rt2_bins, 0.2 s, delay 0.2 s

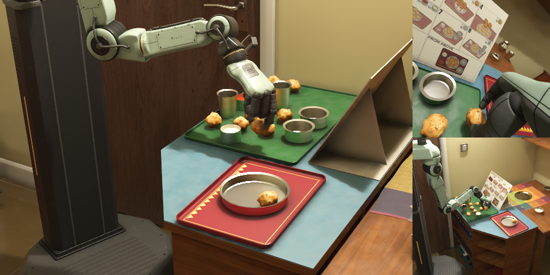R 537 256 86, 0 0 -100, 100 0 0, 21, tips 19 29 148, 20 84 149, 8 53 81, -13 50 72. Camera 1797 -844 861, -72 53 -44, 60 80 -3

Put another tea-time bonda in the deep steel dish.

0 141 120 131 128 128 125 242 128 128 128 128 128 128 128 128 128 128 128 128
